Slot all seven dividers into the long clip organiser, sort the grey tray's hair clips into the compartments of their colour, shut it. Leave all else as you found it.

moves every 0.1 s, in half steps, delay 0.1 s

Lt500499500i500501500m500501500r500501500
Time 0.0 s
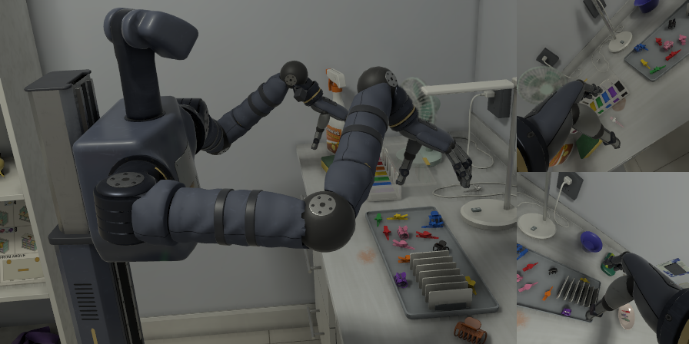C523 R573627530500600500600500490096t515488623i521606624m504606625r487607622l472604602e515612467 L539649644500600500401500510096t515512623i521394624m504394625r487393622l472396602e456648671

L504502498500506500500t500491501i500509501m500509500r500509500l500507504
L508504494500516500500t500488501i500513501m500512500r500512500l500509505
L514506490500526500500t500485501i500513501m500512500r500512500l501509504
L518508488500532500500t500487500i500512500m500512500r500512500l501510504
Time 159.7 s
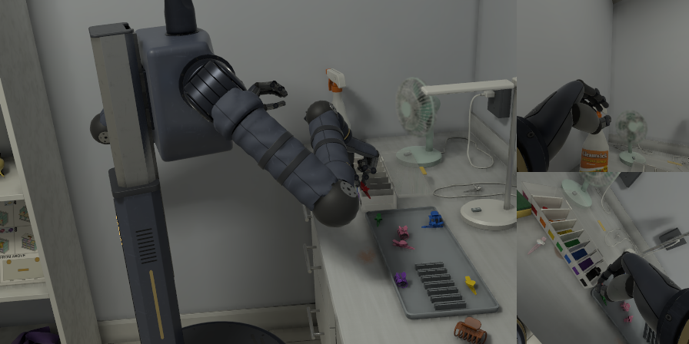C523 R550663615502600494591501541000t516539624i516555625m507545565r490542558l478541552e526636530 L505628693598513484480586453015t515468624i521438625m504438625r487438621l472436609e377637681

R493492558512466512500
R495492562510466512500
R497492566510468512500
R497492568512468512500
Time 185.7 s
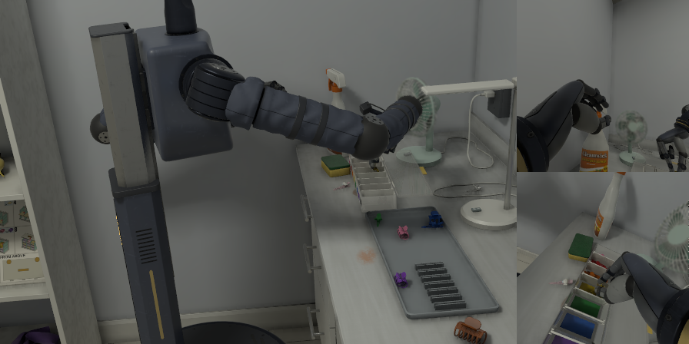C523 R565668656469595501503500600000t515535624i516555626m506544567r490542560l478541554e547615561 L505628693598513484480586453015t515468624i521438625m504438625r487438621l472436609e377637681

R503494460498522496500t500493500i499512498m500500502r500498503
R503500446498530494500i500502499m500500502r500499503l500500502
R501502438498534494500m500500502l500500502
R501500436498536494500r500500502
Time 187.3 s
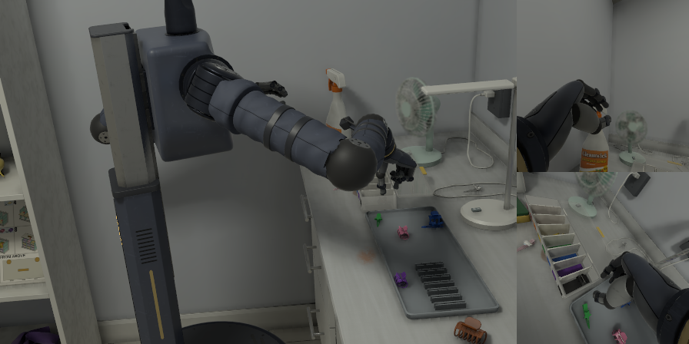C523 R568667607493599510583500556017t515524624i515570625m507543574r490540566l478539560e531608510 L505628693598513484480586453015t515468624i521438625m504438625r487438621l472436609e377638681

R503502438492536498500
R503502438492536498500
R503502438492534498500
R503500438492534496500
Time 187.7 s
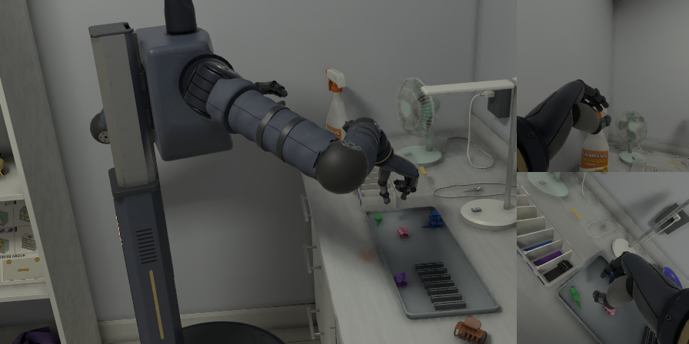C523 R569667593496600506595502532017t515524624i515570625m507543574r490540566l478539560e526606505 L505628693598513484480586453015t515468624i521438625m504438625r487438621l472436609e377637681

R503502438492534496500
R503504448494532498500
R501506458494526498500
R502514472496516498500
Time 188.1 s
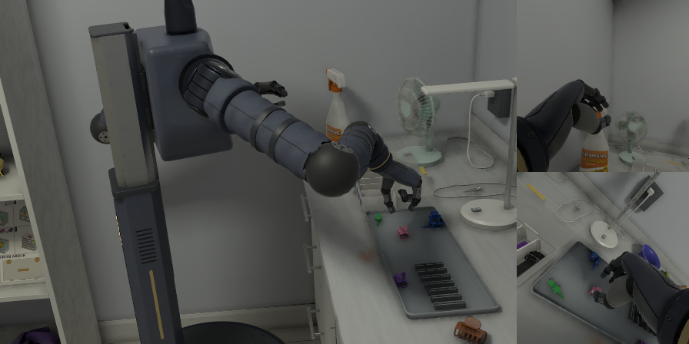C523 R570668580499600502600500508017t515524624i515570625m507543574r490540566l478539560e522605500 L505628693598513484480586453015t515468624i521438625m504438625r487438621l472436609e377637681

R502522482498508500500
R500516490
hold
R500500500
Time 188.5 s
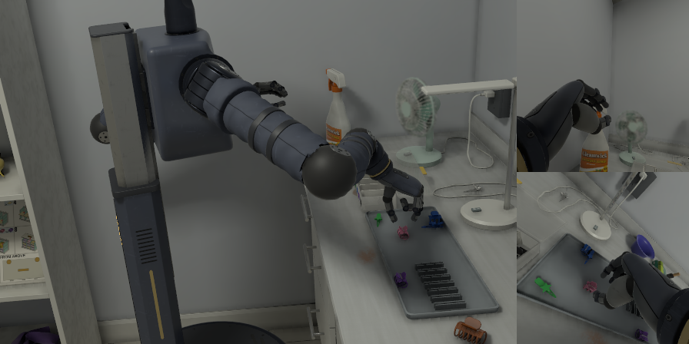C523 R570671576500600500600500499017t515524624i515570625m507543574r490540566l478539560e521606500 L505628693598513484480586453015t515468624i521438625m504438625r487438621l472436609e377637681

hold
hold
R500512504
R498524506500498500500
R498526506
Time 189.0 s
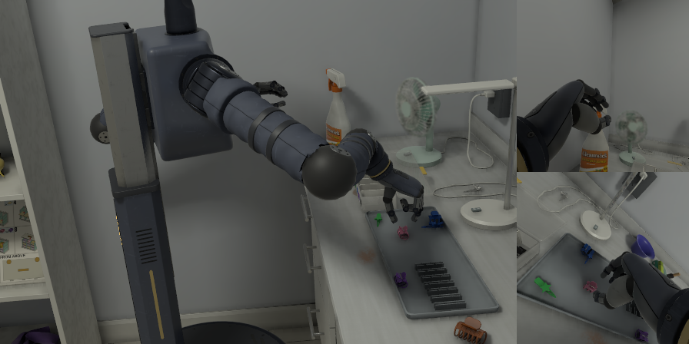C523 R570672576500600500600500500017t515524624i515570625m507543574r490540566l478539560e521607500 L505628693598513484480586453015t515468624i521438625m504438625r487438621l472436609e377637681

R498520504
R498518502
R500516500
R500510498
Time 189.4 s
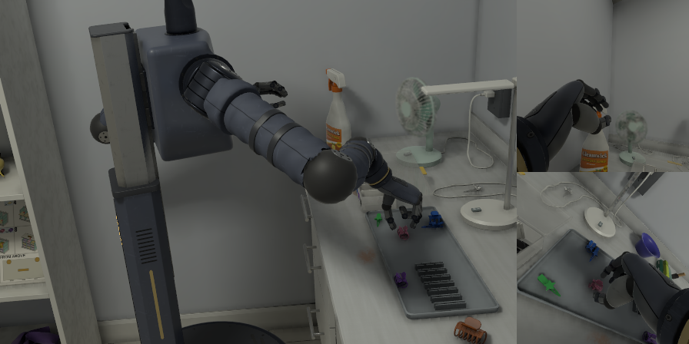C523 R570677577500600500600500501017t515524624i515570625m507543574r490540566l478539560e521609501 L505628693598513484480586453015t515468624i521438625m504438625r487438621l472436609e377637681

hold
hold
hold
Rt500504500i500495500
hold
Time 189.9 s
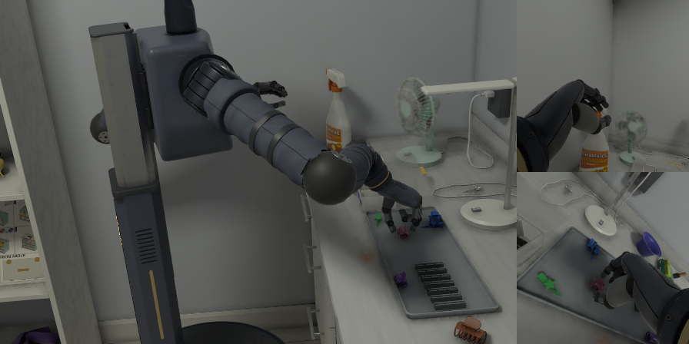C523 R570678577500600500600500500017t515524624i515570625m507543574r490540566l478539560e521609501 L505628693598513484480586453015t515468624i521438625m504438625r487438621l472436609e377637681

Rt500504500i500495500
Rt500503500i501495500
Rt500503500i501495500
Rt500503500i501495500
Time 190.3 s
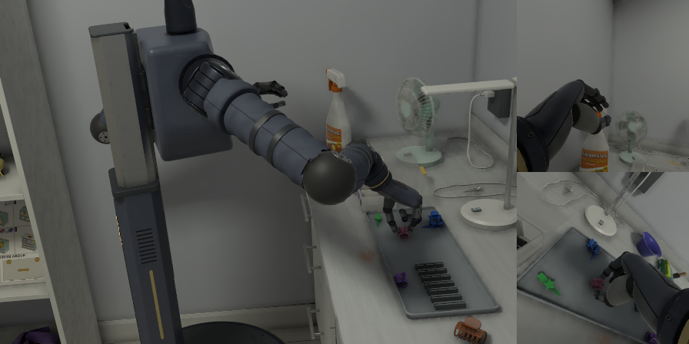C523 R570678577500600500600500500008t515529624i515563626m507543574r490540566l478539560e521609501 L505628693598513484480586453015t515468624i521438625m504438625r487438621l472436609e377637681

Rt500503500i500495500
Rt500504500i500495500
R500496502t500501500i500498499e506492500
R500488502t500502499i501497498m500500499r500500498l500500498
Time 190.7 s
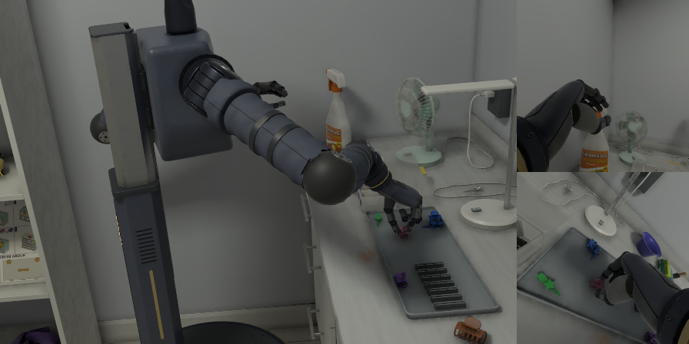C523 R570678577500600500600500500005t515531625i516559626m507543574r490540566l478539560e521609501 L505628693598513484480586453015t515468624i521438625m504438625r487438621l472436609e377637681

R500480500i500498499m500500498
R500474498t500504499i500497500m500500497r500501498l501501498
R500468498r500501498
R500466500
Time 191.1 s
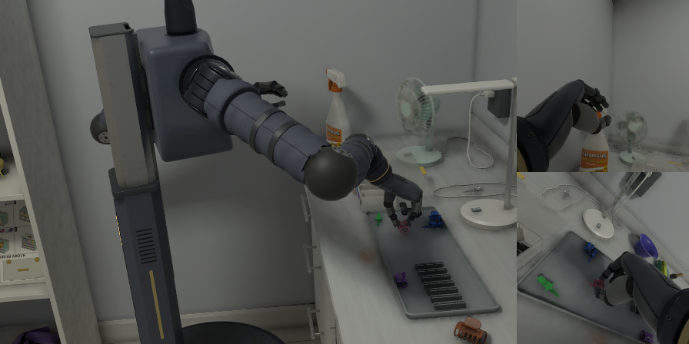C523 R570673577500600500600500500004t515532624i516559626m507544571r490541564l479539558e521607501 L505628693598513484480586453015t515468624i521438625m504438625r487438621l472436609e377638681

R500474502
hold
hold
hold
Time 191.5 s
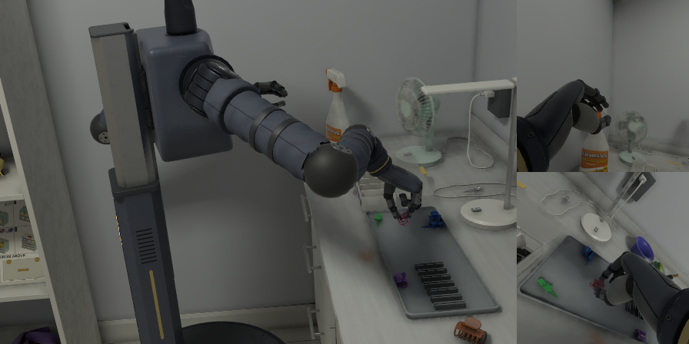C523 R570669577500600500600500500004t515532624i516559626m507544571r490541563l479540557e521605500 L505628693598513484480586453015t515468624i521438625m504438625r487438621l472436609e377638681

R488488520500498500500
R473478544
R461480567498498500500
R453490581498496500500
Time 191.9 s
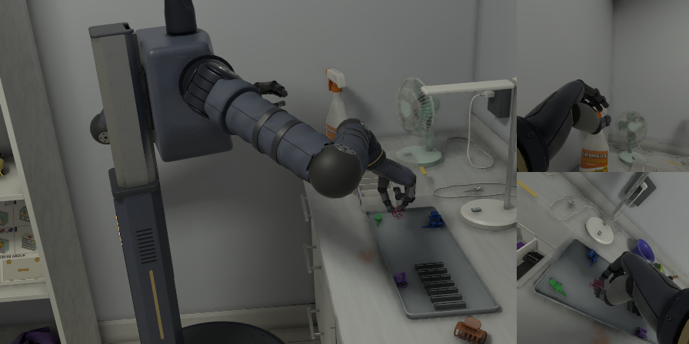C523 R566666583500600500600500501004t515532624i516559626m507544571r490541563l479540557e523607502 L505628693598513484480586453015t515468624i521438625m504438625r487438621l472436609e377638681

R449494589e547536571
R451494591500498502500e547534583
R457492593500496500500e543536591
R464494597500496500500i501496499m500500499l500500499e540536599
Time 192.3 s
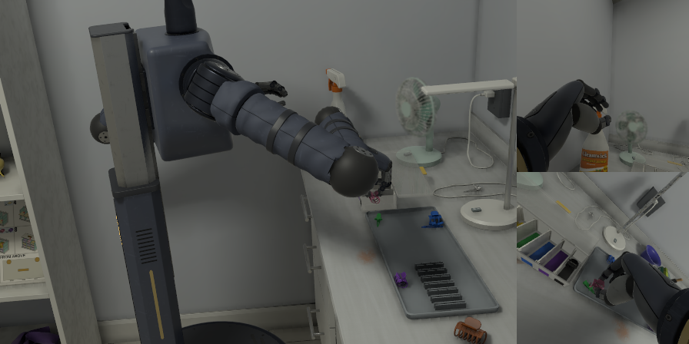C523 R556665602500600500600500504004t515532624i516559626m507544571r490541563l479540557e533614517 L505628693598513484480586453015t515468624i521438625m504438625r487438621l472436609e377637681

R472496598500496500500e534530605
R478496600e528524608
R482496600500496500500e520520608
R486498602e516514604
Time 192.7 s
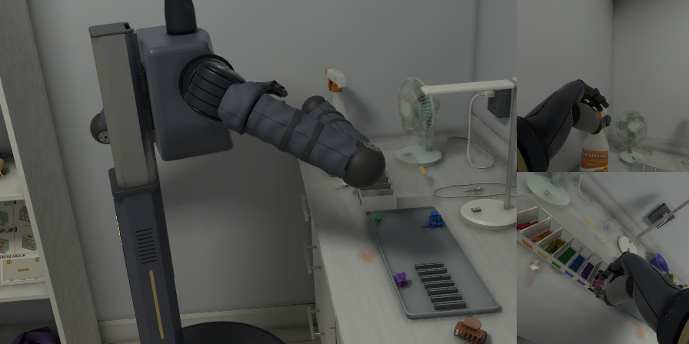C523 R550664623500600500600500506004t515531624i516559626m507544570r490541563l479540556e540621540 L505628693598513484480586453015t515468624i521438625m504438625r487438621l472436609e377637681

R490498602500496500500
R492498602500496500500
R494498602502496500500
R496498602502496500500e494494596
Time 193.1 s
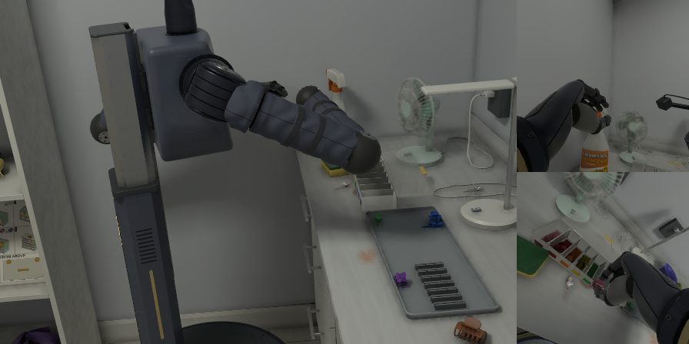C523 R548663645500600499600500509004t515531624i516559626m507544570r490541563l479540556e542623562 L505628693598513484480586453015t515468624i521438625m504438625r487438621l472436609e377637681

R500498602e490488594
R508498600500496500500e485486590
R526500596e485480580
R545502587502496498500e493460570
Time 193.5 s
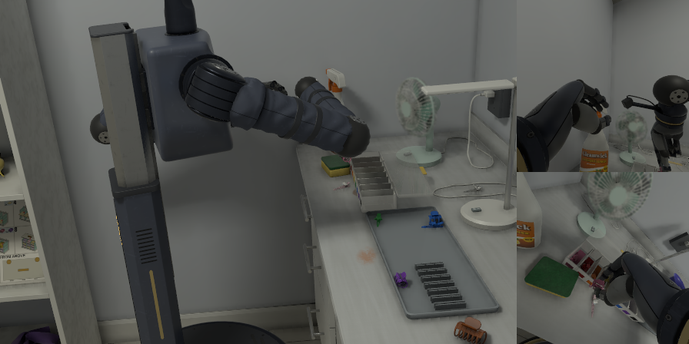C523 R549663667499600499599501512004t515531624i516559626m507544570r490541563l479540556e540622583 L505629693598513484480586453015t515468624i521438625m504438625r487438621l472436609e377637681

R561504569e497458552
R571506551502496500500e495472538
R565506535e494482524
R550504521
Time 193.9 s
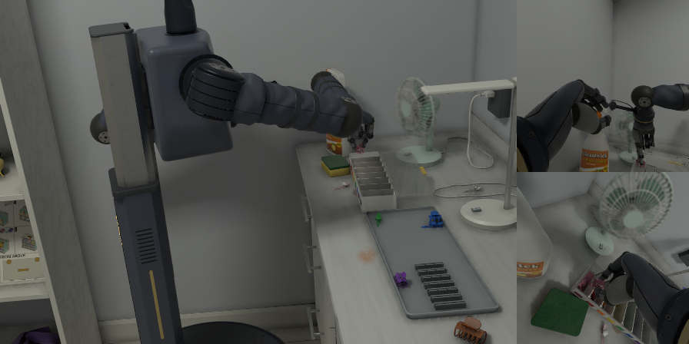C523 R562664681499600499599501514004t515531624i516559626m507544570r490541563l479540556e538614596 L505629693598513484480586453015t515468624i521438625m504438625r487438621l472436609e377637681

R526502510502500498500
R510500502
hold
hold
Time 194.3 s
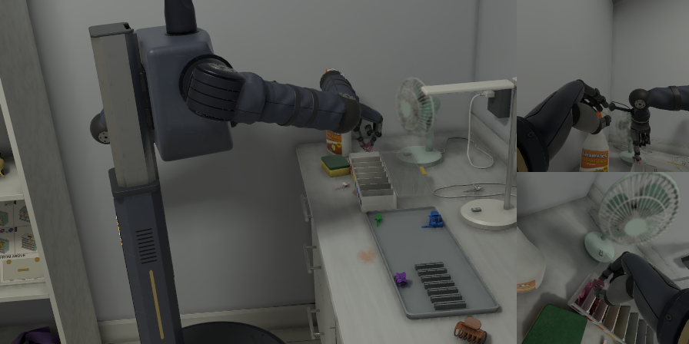C523 R566665684500600500599500515004t515531624i516559626m507544570r490541563l479540556e537613599 L505628693598513484480586453015t515468624i521438625m504438625r487438621l472436609e377637681

hold
R500522498
R500540498
R500544500
R500536500
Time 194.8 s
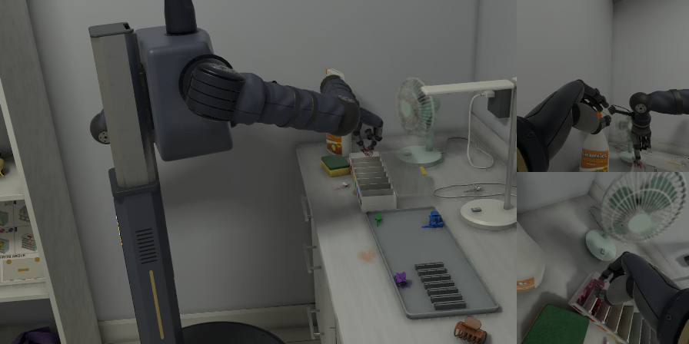C523 R567669683500600500599500515004t515531624i516559626m507544570r490541563l479540556e537615599 L505628693598513484480586453015t515468624i521438625m504438625r487438621l472436609e377637681

R498530498
R500522500
R500512500
hold
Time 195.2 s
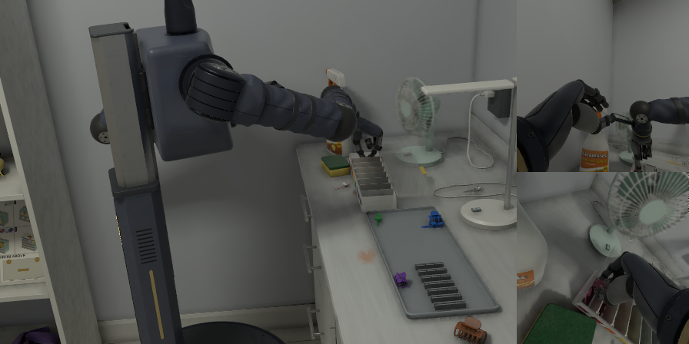C523 R567675684500600500599500515004t515531624i516559626m507544570r490541563l479540556e535618599 L505628693598513484480586453015t515468624i521438625m504438625r487438621l472436609e377637681

hold
R500498500t501502500i500497499
R500494500t500501500i500499500
R500492500t500499500i500501500
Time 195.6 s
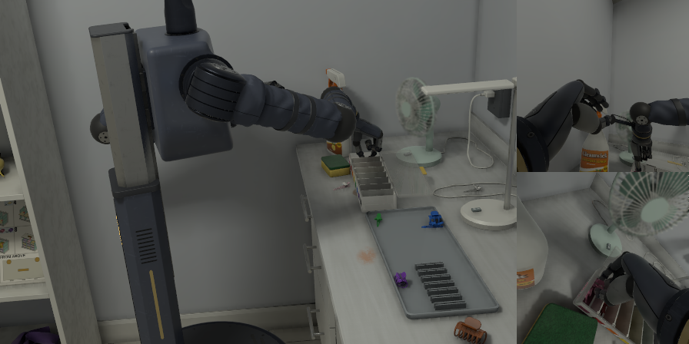C523 R567676683500600500599500515005t515531624i516558626m507544570r490541563l479540556e535618599 L505628693598513484480586453015t515468624i521438625m504438625r487438621l472436609e377637681

R500490498t500498500i500502500
R500480498t500497500i500504500
R502468498500498500500t500496500i500505500
R504462486500492500500i499507500m500500502r500500502l500500501
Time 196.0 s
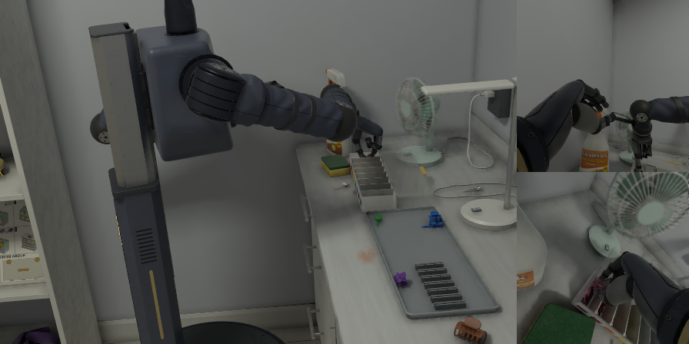C523 R567673683500600500599500515008t515529625i516561626m507544570r490541563l479540556e535617599 L505628693598513484480586453015t515468624i521438625m504438625r487438621l472436609e377637681

R509462466500486500500t500499500l500500502e533482451
R519478442500476500500m500500502r500500502e541488421
R523494426500468500500i500500499m499500502r500500502e538496399
R525500418500464502500l500499501e532498389
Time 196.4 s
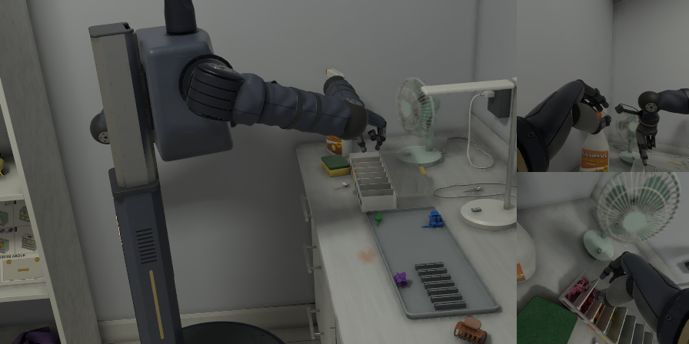C523 R569666677501600500597500525014t515526625i515567626m507544572r490541565l479540558e542614589 L505629693598513484480586453015t515468624i521438625m504438625r487438621l472436609e377637681

R525500418500462502500e524494390
R525502418500464500500m500500501e518488392
R523502418500464500500
R523502418500464502500
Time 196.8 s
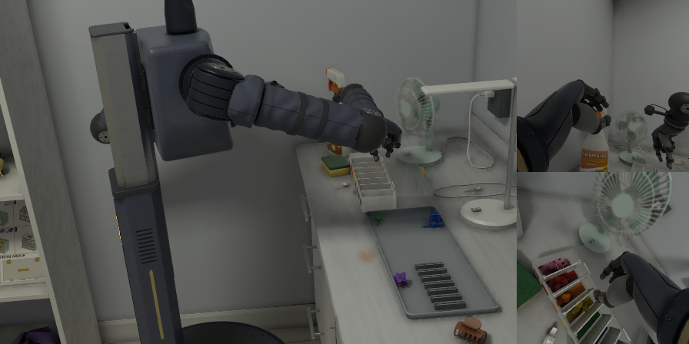C523 R574667659501600500586500550013t515526625i516566625m506544574r490541566l478539559e547613565 L505628693598513484480586453015t515468624i521438625m504438625r487438621l472436609e377637681

R525500418500464502500
R525502418500464500500
R525502418500462500500
R525502418500462502500
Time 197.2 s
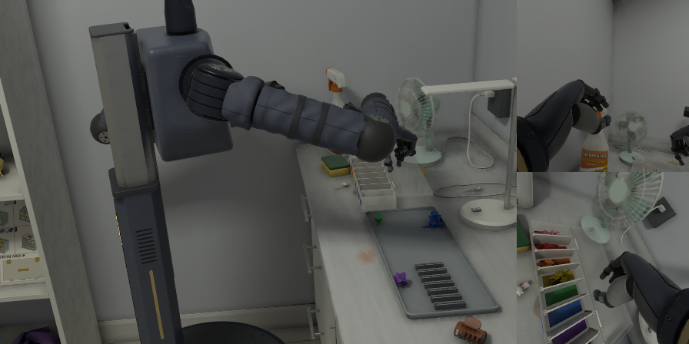C523 R579667641501600500570500572013t515526625i516566625m506544574r490541566l478539559e547610544 L505628693598513484480586453015t515468624i521438625m504438625r487438621l472436609e377637681

R525500418500464502500e487468432
R525502418500464500500
R527502418500464500500
R525502418500462500500
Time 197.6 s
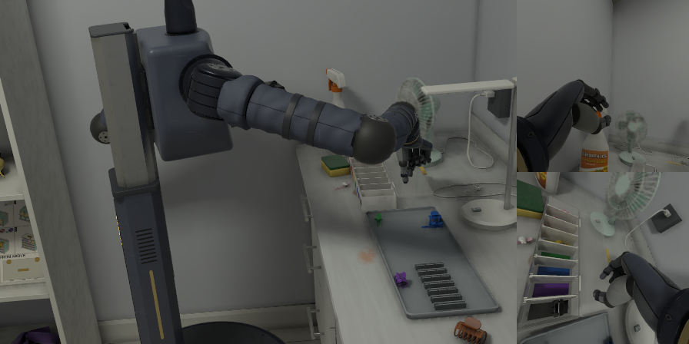C523 R584667623500600500548500588013t515526625i516566625m506544574r490541566l478539559e543604529 L505628693598513484480586453015t515468624i521438625m504438625r487438621l472436609e377637681

R525500418500462500500
R523502418500464502500
R523502422500464502500
R521504430500466500500
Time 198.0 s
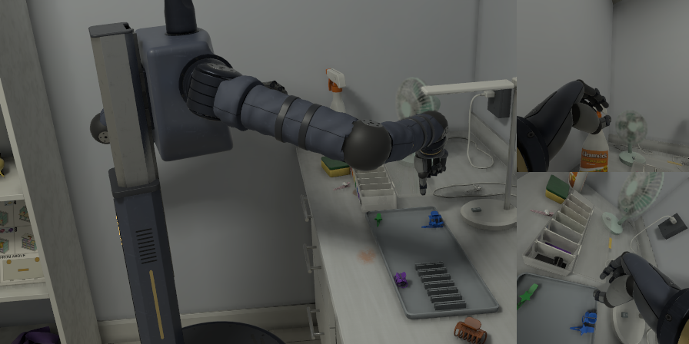C523 R589667605500600500523500597013t515526625i516566625m506544574r490541566l478539559e539603520 L505628693598513484480586453015t515468624i521438625m504438625r487438621l472436609e377637681

R517506442500470500500
R511514460500480500500
R508520478500490500500
R502518492
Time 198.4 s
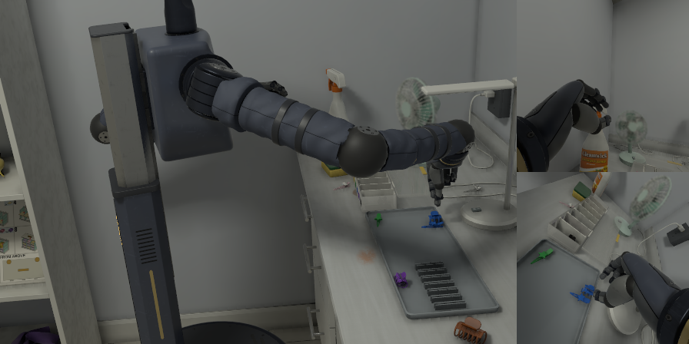C523 R593669593500600501502499600013t515526625i516566625m506544574r490541566l478539559e537605518 L505628693598513484480586453015t515468624i521438625m504438625r487438621l472436609e377637681

hold
hold
R500498500
hold
hold
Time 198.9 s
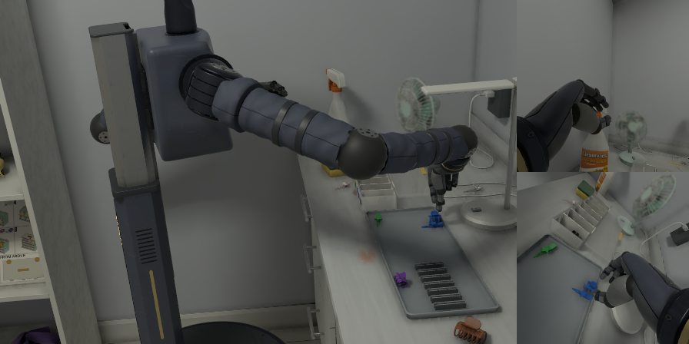C523 R593671592500600500500500600013t515526625i516566625m506544574r490541566l478539559e537606519 L505628693598513484480586453015t515468624i521438625m504438625r487438621l472436609e377637681

hold
R498512500500502500500t500498500i499503501
R496524500498506500500e498502498
R496528500i500502500e498504500
R498520498e500504502
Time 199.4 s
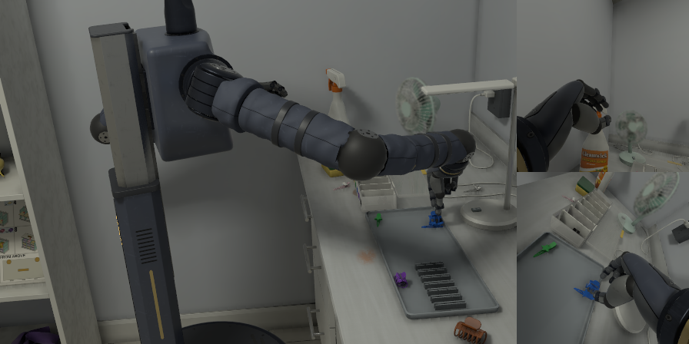C523 R593674592500600499503501600016t515525625i515569626m506544574r490541566l478539559e537607519 L505629693598513484480586453015t515468624i521438625m504438625r487438621l472436609e377637681

R500518500
R500516500
hold
R500502500
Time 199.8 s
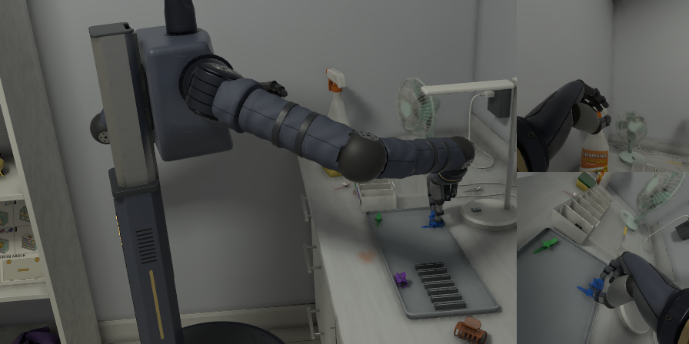C523 R593678592500600499503501600016t515525625i515569625m506544574r490541566l478539559e537608519 L505628693598513484480586453015t515468624i521438625m504438625r487438621l472436609e377637681

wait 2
Rt500506500i499495500
hold
Rt500506500i500495500
Rt500505500i501494500
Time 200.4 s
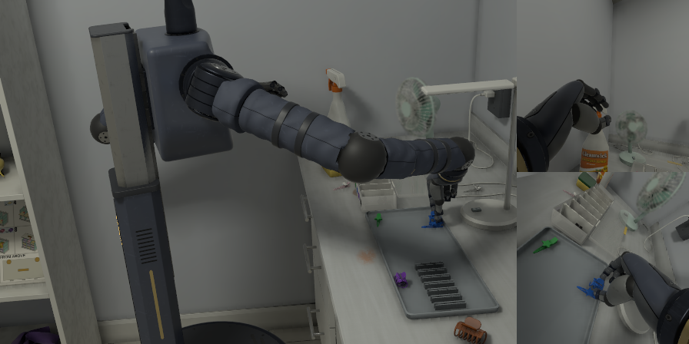C523 R593678592500600499503501600009t515530625i515565626m506543574r490541566l478539559e537608519 L505628693598513484480586453015t515468624i521438625m504438625r487438621l472436609e377637681

Rt500505500i501495500
Rt500505500i500494500
Rt500502499i500498499
Rt500503499i500496499m500500498r500500499l501500499
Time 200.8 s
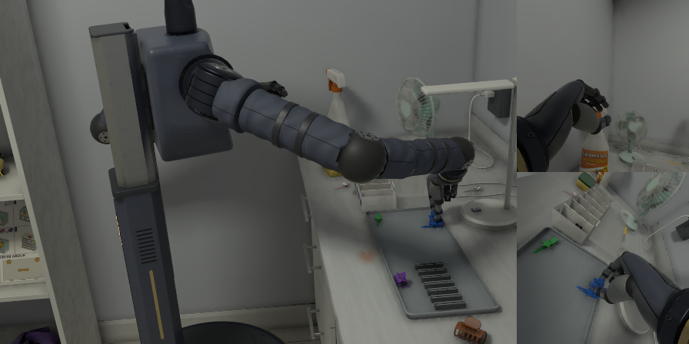C523 R593678592500600499503501600003t515533625i515561626m506543574r490541566l478539559e537608519 L505628693598513484480586453015t515468624i521438625m504438625r487438621l472436609e377637681

R500496500r500500498
R500488500m500500497r500500497l500501498
R500478500i500498499
R500474500
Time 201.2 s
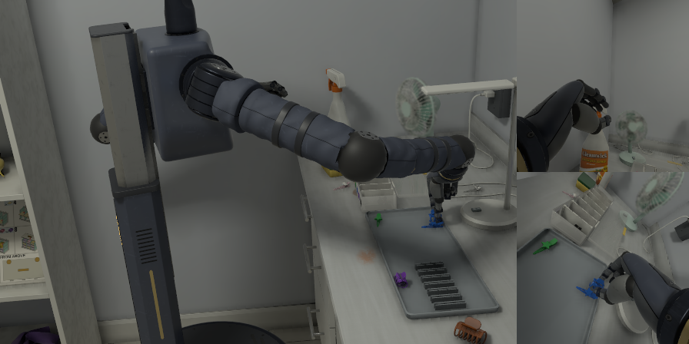C523 R593676592500600500503501600004t515533625i515560626m506544572r490541564l479540557e537608519 L505628693598513484480586453015t515468624i521438625m504438625r487438621l472436609e377637681

R500470500
R500468500
R500474500
R500488500
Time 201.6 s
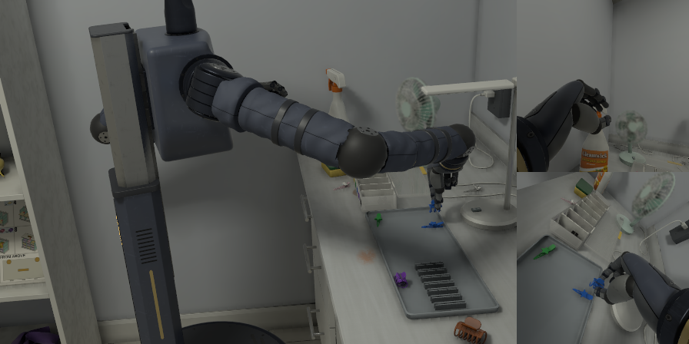C523 R593670592500600500503500600004t515533625i515560625m506544571r490541563l478540557e537605518 L505628693598513484480586453015t515468624i521438625m504438625r487438621l472436609e377637681

R500496500
hold
hold
R496490510502506498500
R492482520502514498500
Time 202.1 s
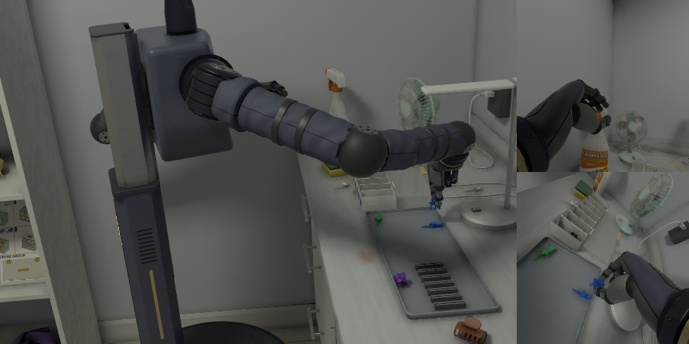C523 R593669592500600499503501600004t515533625i515560625m506544571r490541563l478540557e537605517 L505628693598513484480586453015t515468624i521438625m504438625r487438621l472436609e377637681

R488484528500524500500
R487490532498532500500
R487494536500534500500e504482498
R485494540500536500500
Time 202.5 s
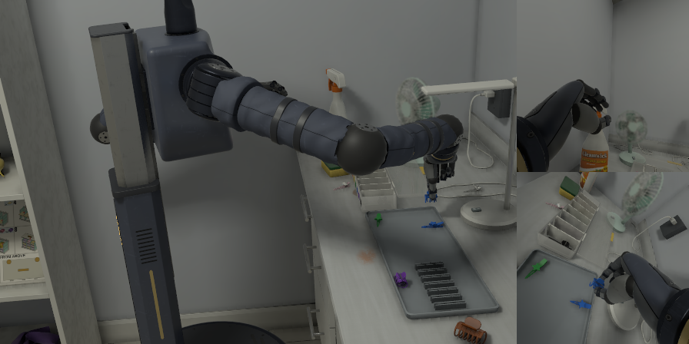C523 R591666597500600499520501598003t515533625i515560625m506544571r490541563l478540557e537603516 L505628693598513484480586453015t515468624i521438625m504438625r487438621l472436609e377637681

R485494540500536500500
R483496542502536500500
R485496540502536500500
R485494540500536500500
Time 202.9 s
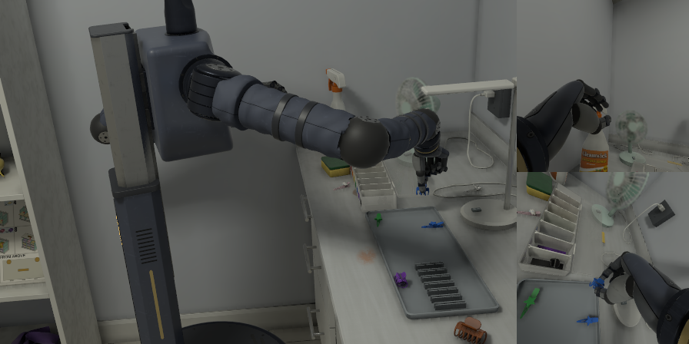C523 R588665606500600500544500590003t515533625i515560625m506544571r490541563l478540557e538600517 L505628693598513484480586453015t515468624i521438625m504438625r487438621l472436609e377637681

R485494540500536500500
R485494542500536500500
R485496542500536500500
R483496540500536500500
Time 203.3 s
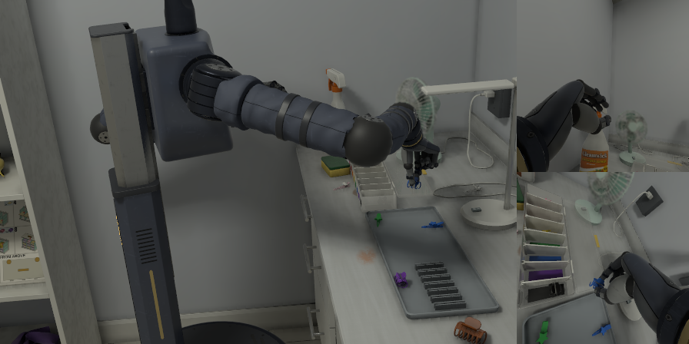C523 R584664614500600500566500575003t515533625i515560625m506544571r490541563l478540557e541602522 L505628693598513484480586453015t515468624i521438625m504438625r487438621l472436609e377637681

R479498540500536500500e517512542
R475498540500536500500
R473498536500536500500
R470500530500536500500
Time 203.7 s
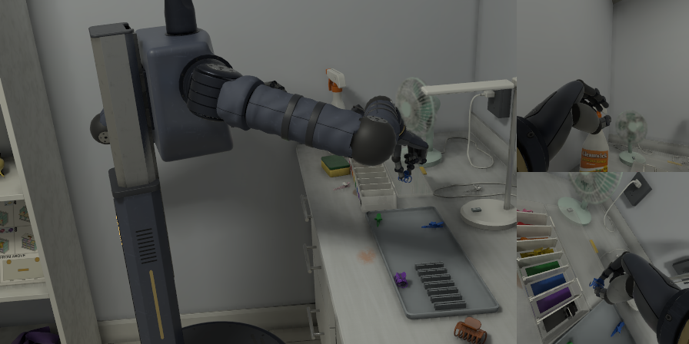C523 R580663623500600500584500555003t515533625i515560625m506544571r490541563l478540557e544605531 L505628693598513484480586453015t515468624i521438625m504438625r487438621l472436609e377638681

R472502526500536500500
R472502526500536500500
R470502526500536500500
R468504525500536500500
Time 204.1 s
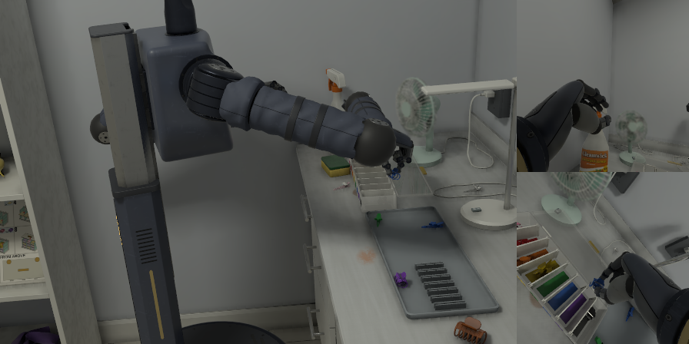C523 R574664629500600500595500530003t515533625i515560625m506544571r490541563l478540557e546610540 L505628693598513484480586453015t515468624i521438625m504438625r487438621l472436609e377638681

R468504523498532500500
R470504520498530500500e503512552
R476504516500524500500
R484502512500518500500
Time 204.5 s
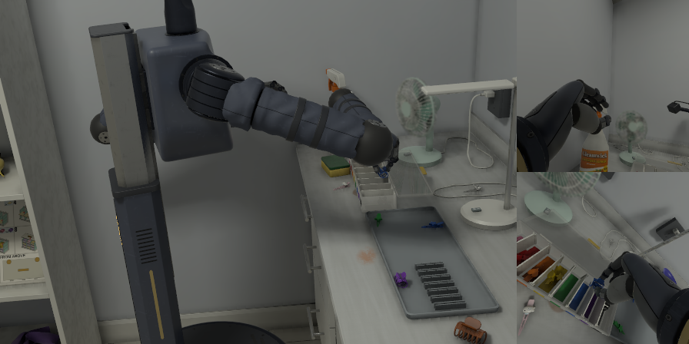C523 R567664634500600500600500506003t515533625i515560625m506544571r490541563l478540557e546614552 L505628693598513484480586453015t515468624i521438625m504438625r487438621l472436609e377637681

R490502506
R496500502
hold
hold
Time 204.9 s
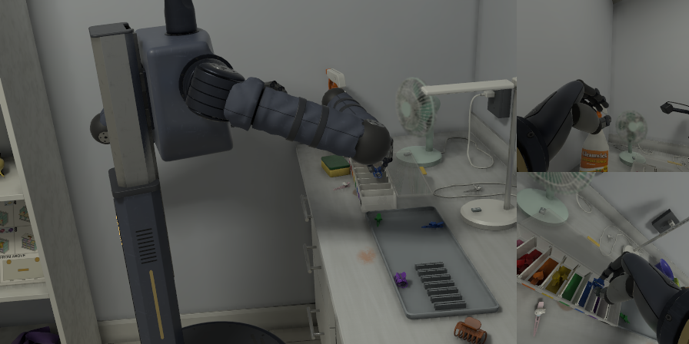C523 R565665636500600500600500498003t515533625i515560625m506544571r490541563l478540557e546615556 L505628693598513484480586453015t515468624i521438625m504438625r487438621l472436609e377637681

hold
R500522500
R500542500
R500548500
R500542500
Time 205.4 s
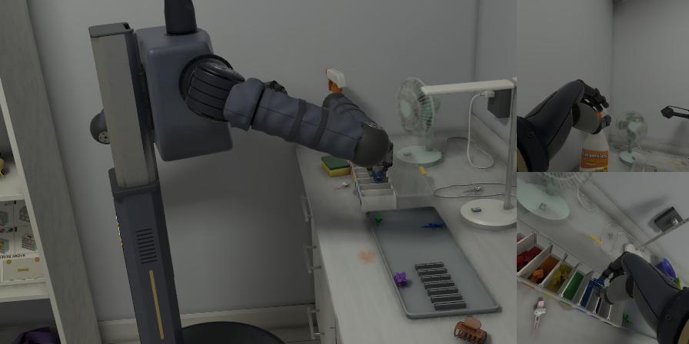C523 R565669636500600500600500498003t515533625i515560625m506544571r490541563l478540557e545617556 L505628693598513484480586453015t515468624i521438625m504438625r487438621l472436609e377637681

R500534500e496510502
R498526500
R500514500
hold
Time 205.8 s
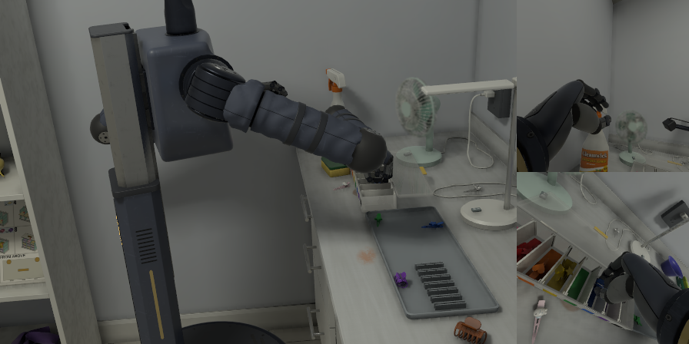C523 R565677636500600500600500498003t515533625i515560625m506544571r490541563l478540557e544620556 L505628693598513484480586453015t515468624i521438625m504438625r487438621l472436609e377638681

hold
hold
R500496500t500502500i500499500
R500494500t500501500i500499500
R500492500t500498500i500501500
